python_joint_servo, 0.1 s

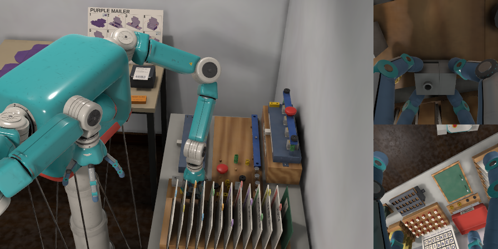R joints 85 77 -50 136 -62 98 -137, 282 -248 502, 0 0 -100, 78 63 0, 126, tips 0 -73 123, 72 0 123, 0 72 123, -72 0 123. L joints 63 41 -115 94 60 -42 -41, 345 242 28, 1 0 -100, 56 83 1, 44, tips 0 28 123, 28 0 123, 0 -29 123, -29 0 123. Torso joints 654. Base. Camera 896 -935 1388, -35 70 -62, 89 45 1
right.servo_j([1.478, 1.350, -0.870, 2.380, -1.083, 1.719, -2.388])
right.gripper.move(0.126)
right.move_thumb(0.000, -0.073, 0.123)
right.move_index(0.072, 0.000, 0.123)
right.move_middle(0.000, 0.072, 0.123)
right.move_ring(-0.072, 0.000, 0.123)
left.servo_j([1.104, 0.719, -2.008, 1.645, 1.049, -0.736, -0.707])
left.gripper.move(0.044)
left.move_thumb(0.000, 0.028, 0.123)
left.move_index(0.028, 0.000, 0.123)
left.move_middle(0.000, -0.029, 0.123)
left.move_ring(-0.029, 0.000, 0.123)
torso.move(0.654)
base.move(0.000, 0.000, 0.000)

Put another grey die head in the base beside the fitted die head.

left.gripper.move(0.025)
left.move_thumb(0.000, 0.011, 0.116)
left.move_index(0.005, 0.000, 0.113)
left.move_middle(0.000, -0.005, 0.112)
left.move_ring(-0.006, 0.000, 0.113)
